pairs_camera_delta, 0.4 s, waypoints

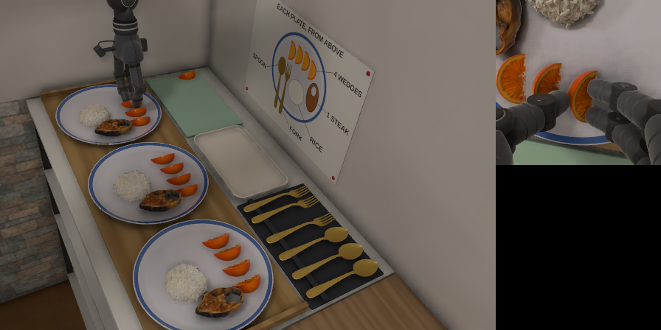R -308 -183 1259, -4 83 56, -53 -49 69, 16, tips 0 -20 177, 15 18 178, -15 18 178. Base. Camera 771, 12 -74 -66

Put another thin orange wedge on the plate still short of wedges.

position x=+0 y=+0 z=+0 grip=+10 thumb thumb_x=+0 thumb_y=-5 thumb_z=+0 index index_x=+0 index_y=+6 index_z=+0 middle middle_x=+0 middle_y=+6 middle_z=+0 | base forward=+0 left=+0 turn_left=+0.0
